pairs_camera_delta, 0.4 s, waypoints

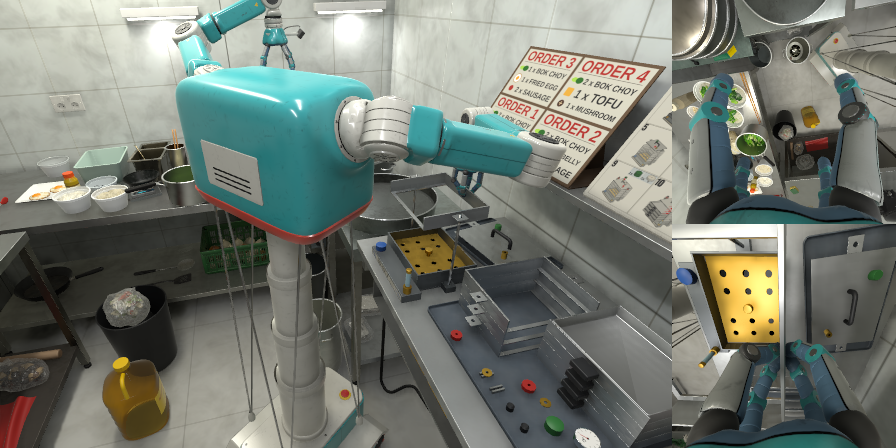R 383 -94 1120, 2 86 51, 86 25 -45, 2, tips 0 -8 122, 7 0 123, 0 7 123, -9 0 122. L -202 -541 1313, 2 86 52, 76 32 -56, 126, tips 0 73 123, 73 0 123, 0 -73 123, -73 0 123. Base. Camera 746, -2 -86 -52

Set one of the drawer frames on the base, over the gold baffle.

R: position x=-1 y=+79 z=+45 rotation rx=-0.6 ry=-0.9 rz=+0.4 grip=-2 thumb thumb_x=+0 thumb_y=+30 thumb_z=-26 index index_x=-38 index_y=+0 index_z=-40 middle middle_x=+0 middle_y=-38 middle_z=-41 ring ring_x=+38 ring_y=+0 ring_z=-40 | L: position x=+0 y=+0 z=+0 | base forward=+0 left=+0 turn_left=+0.0
